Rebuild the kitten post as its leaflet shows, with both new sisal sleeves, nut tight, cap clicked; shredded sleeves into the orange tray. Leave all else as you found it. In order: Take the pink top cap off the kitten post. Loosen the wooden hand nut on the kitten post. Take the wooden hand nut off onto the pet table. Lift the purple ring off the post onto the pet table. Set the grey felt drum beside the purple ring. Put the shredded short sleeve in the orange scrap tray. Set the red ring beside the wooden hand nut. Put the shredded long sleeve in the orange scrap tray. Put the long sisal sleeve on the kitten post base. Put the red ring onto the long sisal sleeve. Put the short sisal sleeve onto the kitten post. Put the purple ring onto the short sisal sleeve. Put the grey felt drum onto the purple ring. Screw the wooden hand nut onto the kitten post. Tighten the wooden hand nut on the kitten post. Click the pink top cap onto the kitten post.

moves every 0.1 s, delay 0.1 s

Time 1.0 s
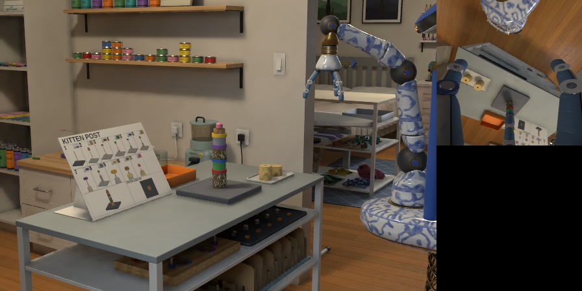C510 R600559810500600500444500417142t500418647i571541647m429541647e670537814

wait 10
R500498500
R500494500e500494500
R500488500e501487500
R500482500e501481500
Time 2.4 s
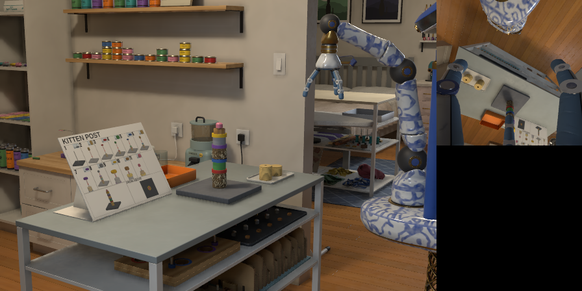C510 R600556810500600500444500417142t500418647i571541647m429541647e670535814

R500477500e499479500
R500473500e497479500
R500474500e497479500
R500478500e500479500
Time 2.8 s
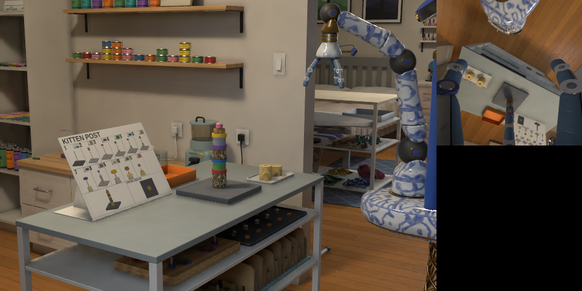C510 R600545810500600500444500417142t500418647i571541647m429541647e669525814

R500480501e501479500
R500479500e500479500
R500479500e500479500
R500479500e500479500
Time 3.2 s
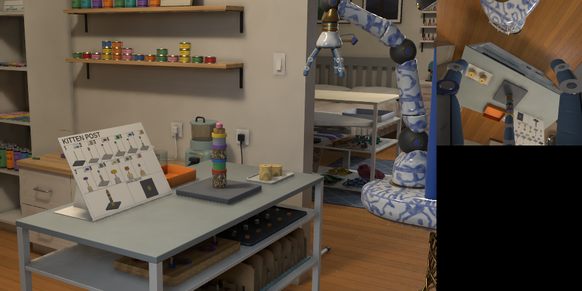C510 R600537810500600500444500417142t500418647i571541647m429541647e669519814

R500478500e500479500
R500479500e500479500
R500480500e501479500
R500479500e501479500
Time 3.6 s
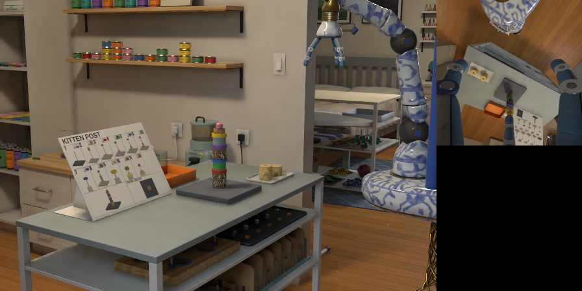C510 R600528810500600500444500417142t500418647i571541647m429541647e669509814

R500478500e500479500
R500479501e500479500
R500480501e501479500
R500482500e503479500
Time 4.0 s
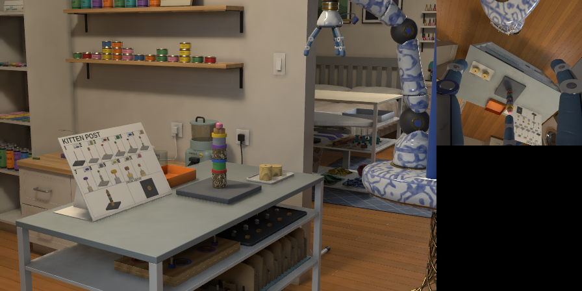C510 R600518810500600500444500417142t500418647i571541647m429541647e669498814

R501487500e505480500
R501493500e504488500
hold
hold
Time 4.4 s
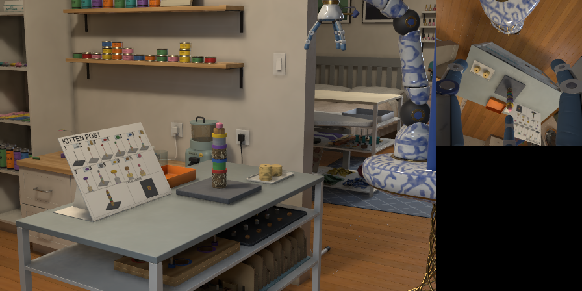C510 R600514810500600500444500417142t500418647i571541647m429541647e670492814

hold
hold
B500501500
B503506500
B508515500
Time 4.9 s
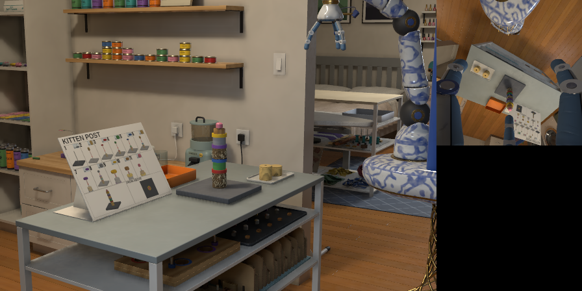C510 R599514810500600500444499417142t500418647i571541647m429541647e669493813

B514524500
B519533500
B523542500
B527548500
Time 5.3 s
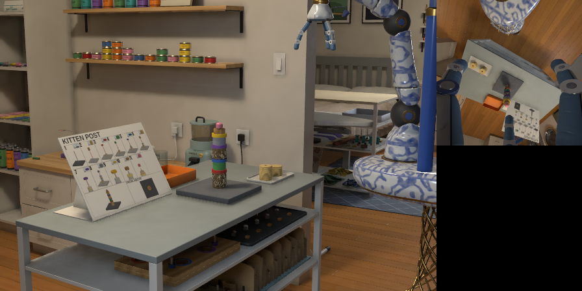C510 R587514804500600500444499417142t500418647i571541647m429541647e660493809

B530553500
B531556500
B532558500
B532557500
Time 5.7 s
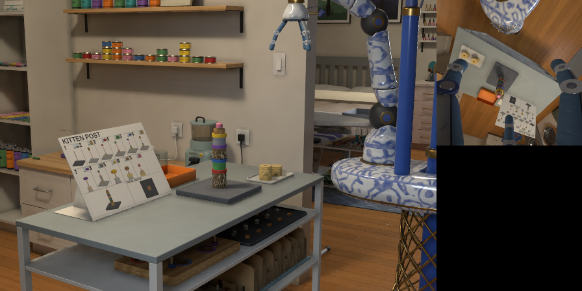C510 R560514790500600500444500417142t500418647i571541647m429541647e631493794

B531555499
B529551500
B525546500
B521538500
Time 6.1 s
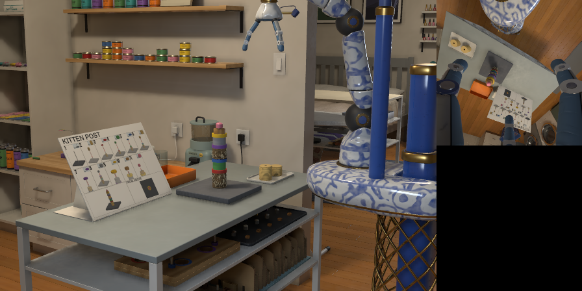C510 R537514778500600500444500417142t500418647i571541647m429541647e608493782

B516529500
B511520500
B506510500
hold
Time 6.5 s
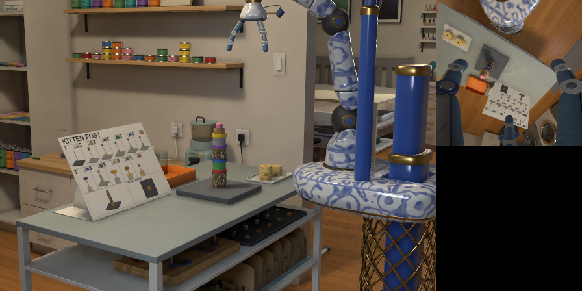C510 R528514773500600500444500417142t500418647i571541647m429541647e599493778

hold
hold
hold
hold
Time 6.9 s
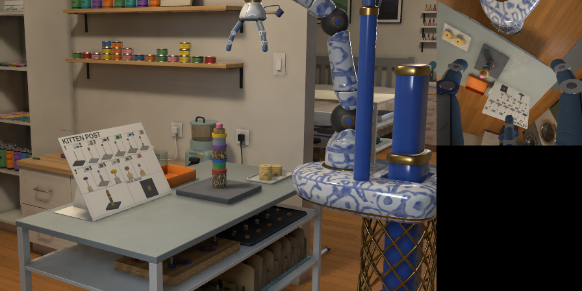C510 R528514774500600500444500417142t500418647i571541647m429541647e599493778

R497507505500503500500t500501500i499500500m501500500
R493515510500507500500t500507500i494497500m506497500
R488525518500512500500t500512500i490494500m510494500
R485533523500516500500t500511500i490494500m510494500
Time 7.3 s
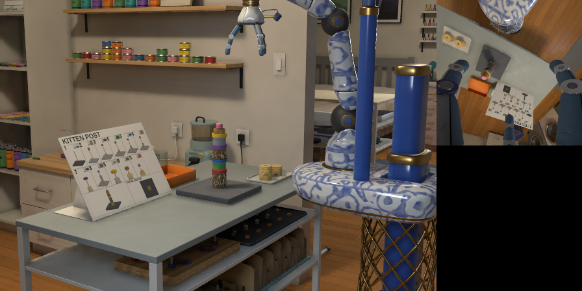C510 R525520778500600500436500424134t500425647i565538647m435538647e599493778

R482539527500519500500t500509499i491495499m509495499
R480542530500521501500t500506500i491495500m509495500
R479544531501522501500t500505500i491494500m509494500
R479544531501522500500t500505500i490494500m510494500
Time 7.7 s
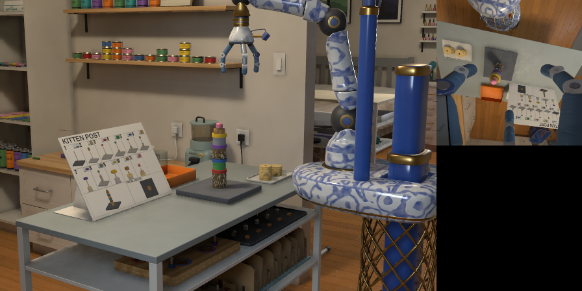C510 R518536789500600499418500443113t500434647i555532647m445532647e597493780

R479544531500522500500t500507500i490494500m510494500
R479545531500521501500t500508500i496498500m504498500
R479545531501522501500t500508500i496498500m504498500
R479543530501522501500t500508500
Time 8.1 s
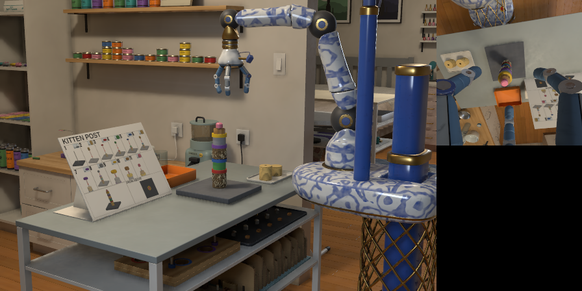C510 R508558804501600499403501477092t500443647i546527647m454527647e587496784

R481540529501520501500t500504500i488493499m512493499
R484535525500517501500t500498500i499499500m501499500
R488527519500513501500t500502500
R491518512501509501500
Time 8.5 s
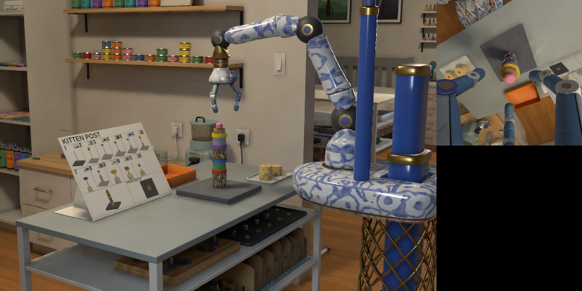C510 R501574815501600499400501502084t500446647i541524647m458524647e577500789

R496508506
Rm499501500
R500500501
hold
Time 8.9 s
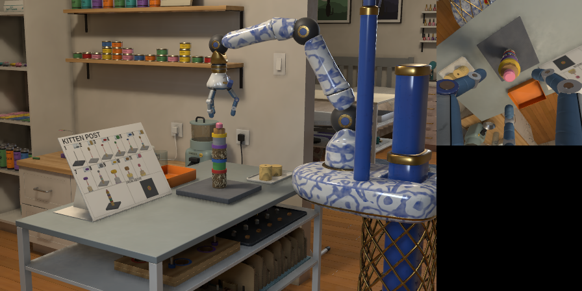C510 R500576816500600500400500506085t500449647i544525647m456525647e576501789

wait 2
R500502499t500505500i495497500m505497500
R501505499t500511500i490495500m510494500
R501506499t500512500i490494500m510494500
R500506499t500512500i490494500m510494500
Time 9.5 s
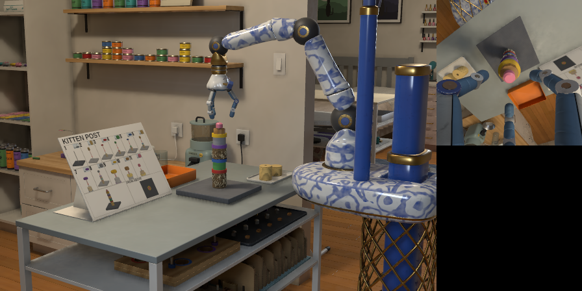C510 R500577816500600500400500506072t500456647i538522647m462522647e576501789

R500506499t500512500i489494500m511494500
R500506500t500512500i489494500m511494500
R501506500t500505498i494496498m506496498
R500506500t500516495i481489492m519489492
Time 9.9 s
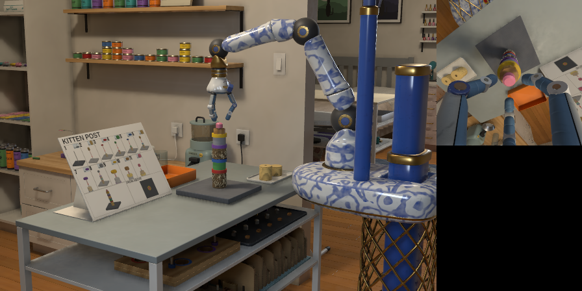C510 R500580816500600500400500506042t500471647i525515647m475515647e575501789

R500506500t500501500i498499500m502499500
R500506500t500511497i487492495m513492495
R500506500t500495503i506504504m494504504
R500506500
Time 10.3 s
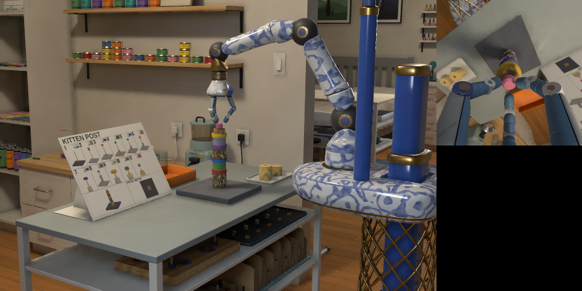C510 R500583816500600500400500506021t500480644i515509643m485509643e575501789

R500506500
R501505500
R500505500t500499500
R500505500
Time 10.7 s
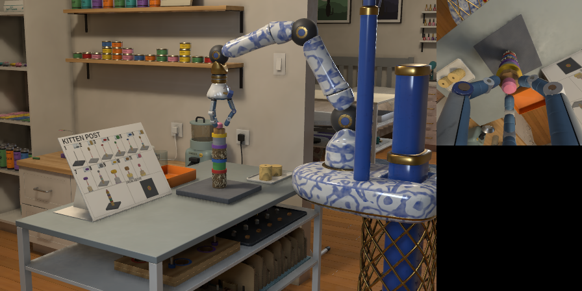C510 R500586816500600500400500506036t500474647i522513647m478513647e574501790

R500504500
hold
hold
hold
R500499500500501500500t500505500i496497500m504497500
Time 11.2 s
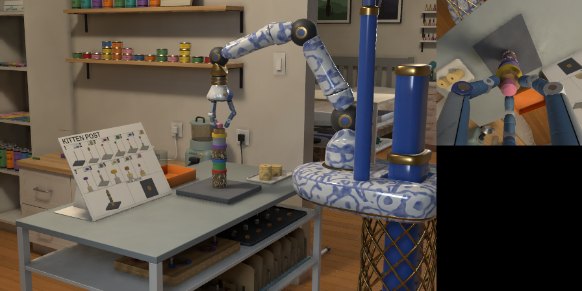C510 R500587816500600500400500506036t500473647i522513647m478513647e574501790

R500500500500502500500
R500500500500502500500t500505500i495497500m505497500
R500500500500502500500t500505500i495497500m505497500
R500499500500502500500t500505500i495497500m505497500
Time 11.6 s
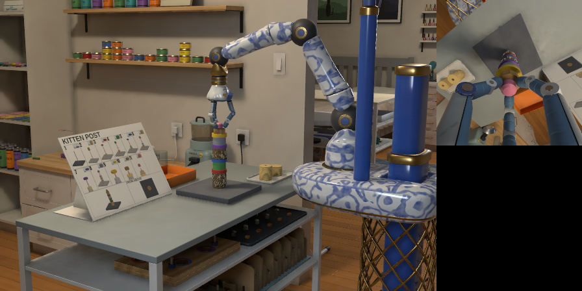C510 R500587816500600500400500509025t500479647i518510647m482510647e574501790

R500500500500502500500t500505500i495497500m505497500
R500500500500502500500t500506497i492496496m508495496
R500500500500502500500t500519490i477487485m523487485
R500500500500502500500t500529481i465480470m535480470
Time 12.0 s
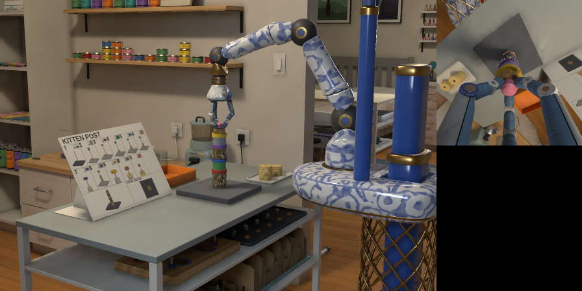C510 R500587816500600500401500512020t500481647i515509647m485509647e574502789

R501499500500502500500t500532478i463479466m537478466
R501494500t500531479i464478468m536478467
R500490500t500530480m535478468
R500487500i465478469
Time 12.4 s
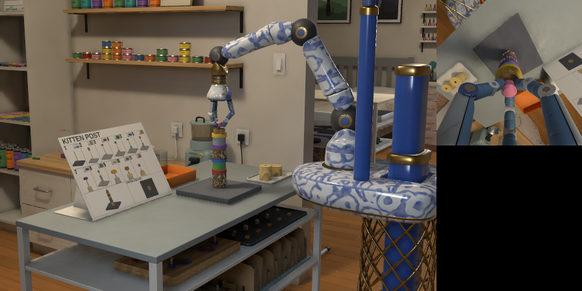C510 R500585816500600500401500514017t500483645i514509645m486509646e574501789

R501486498500501500500
R507484490500505500500
R513486480500510500500
R518498468500517500500
